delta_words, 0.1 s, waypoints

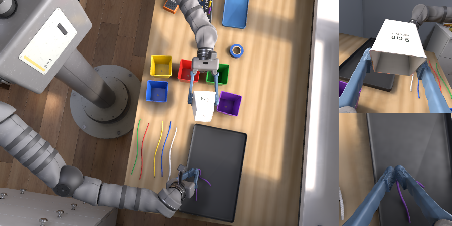R 101 1172 -65, 45 82 36, 89 -42 -16, 0. L 125 1017 209, -5 14 -99, -100 -1 5, 83. Camera 1211, 0 99 16, 100 0 0

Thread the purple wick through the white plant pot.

R left 3 up 5 away 4 tipaway 1 cw 3 tipleft 1 open 17 L left 1 up 19 away 22 tipnear 2 cw 3 close 9
